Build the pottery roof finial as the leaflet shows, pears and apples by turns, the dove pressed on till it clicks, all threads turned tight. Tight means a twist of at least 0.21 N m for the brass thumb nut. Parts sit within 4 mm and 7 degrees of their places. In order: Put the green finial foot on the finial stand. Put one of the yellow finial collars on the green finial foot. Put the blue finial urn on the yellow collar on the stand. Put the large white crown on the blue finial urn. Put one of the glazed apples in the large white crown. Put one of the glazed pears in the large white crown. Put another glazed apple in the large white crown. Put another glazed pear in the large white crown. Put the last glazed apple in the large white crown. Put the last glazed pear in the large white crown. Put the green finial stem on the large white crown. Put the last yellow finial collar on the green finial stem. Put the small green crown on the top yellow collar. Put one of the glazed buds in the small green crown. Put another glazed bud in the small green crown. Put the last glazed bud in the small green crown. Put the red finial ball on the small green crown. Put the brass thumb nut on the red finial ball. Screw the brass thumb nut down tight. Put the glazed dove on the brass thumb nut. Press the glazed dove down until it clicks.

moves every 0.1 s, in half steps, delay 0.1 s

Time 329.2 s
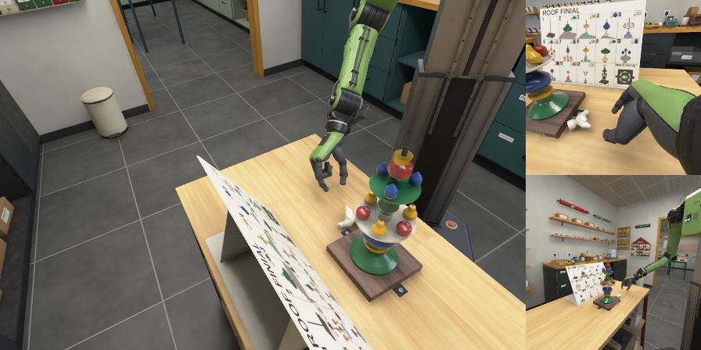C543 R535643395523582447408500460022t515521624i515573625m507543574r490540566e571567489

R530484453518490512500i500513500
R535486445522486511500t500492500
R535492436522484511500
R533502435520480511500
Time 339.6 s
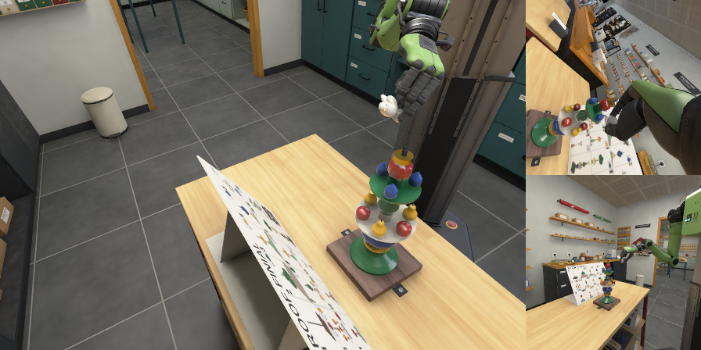C543 R556575372454582466508466406007t515530624i516559625m507545563r490543556e583575476

R499472464499482535500
R494482456499484535500
R491490453501484534500
R491496449501486534500
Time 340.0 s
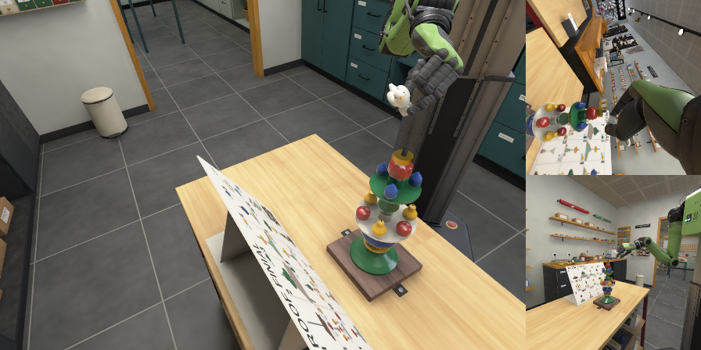C543 R555568364439568459528470409007t515530624i516559625m507545563r490543556e587577468

R491502449499486535500t505527489
R491506451499486536500
R492508455499488536500
R495510464501488536500
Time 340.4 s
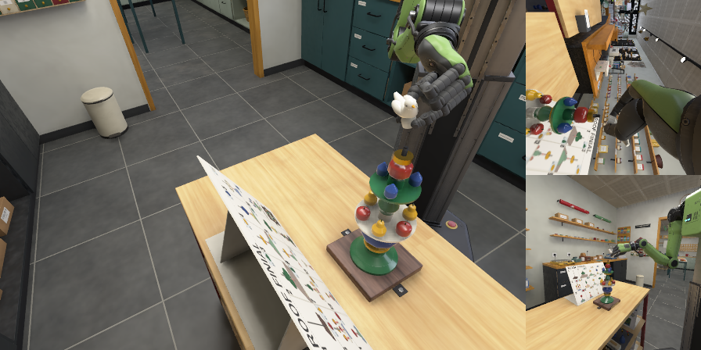C543 R553568353428551452544480412007t517531624i516559625m507545563r490543556e591578460

R496510474501490534500t500527490
R500510486500492528500
R501510496499494522500
hold
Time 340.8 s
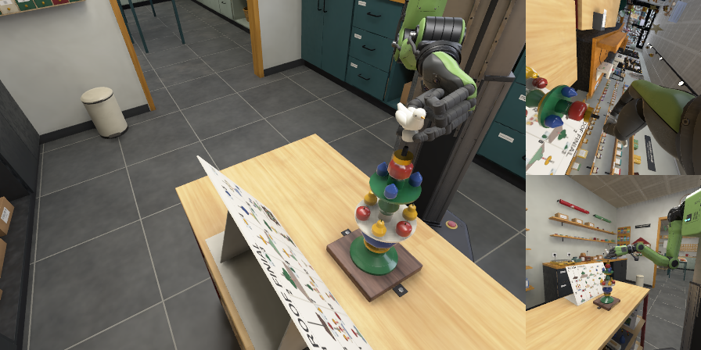C543 R551569346421532447553492416007t518531624i516559625m507545563r490543556e594578457

R500500500501498504500
R500500500
R502500500500500500500
hold
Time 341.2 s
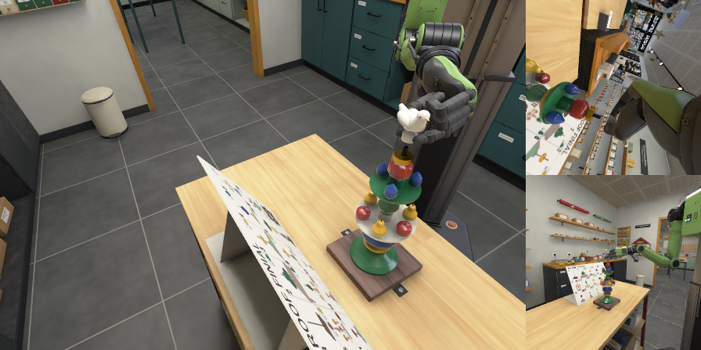C543 R551570346420528446555496416007t517531624i516559625m507545563r490543556e595578458

hold
hold
R498504500502500502500
R498508500507498505500
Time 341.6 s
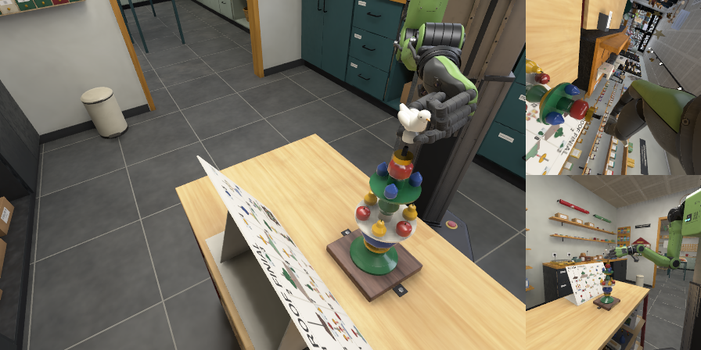C543 R551570346420528446555495416007t517531624i516559625m507545563r490543556e595578458

R500508500507498505500
R500506500507498505500
R500506502507498503500t500527489
R500504500505498503500
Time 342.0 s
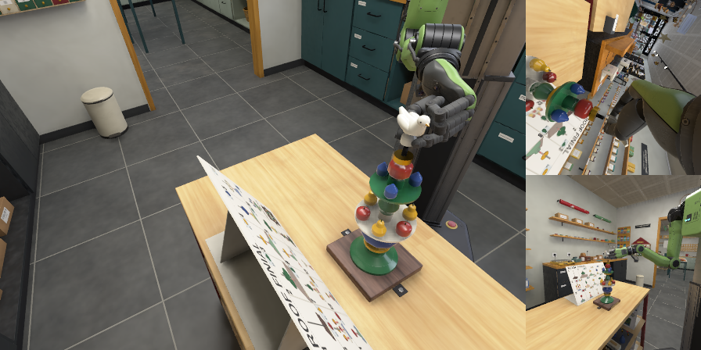C543 R551571347420527447556502417007t517531624i516559625m507545563r490543556e595578458

R500504500505498503500
R500504500
R500506500
R500508500500500500500
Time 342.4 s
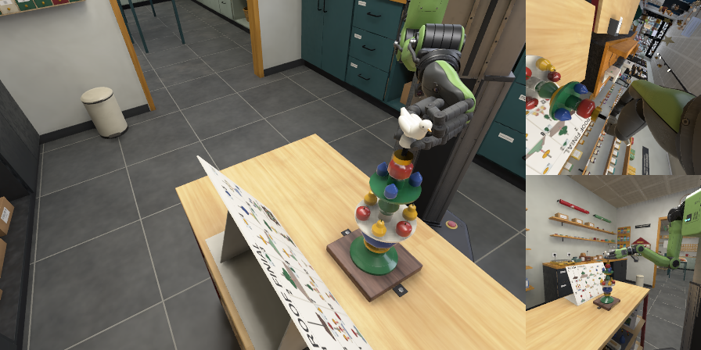C543 R551572347420527447556505417007t515531624i516559625m507545563r490543556e595578457

R500510500
R500510500
hold
hold
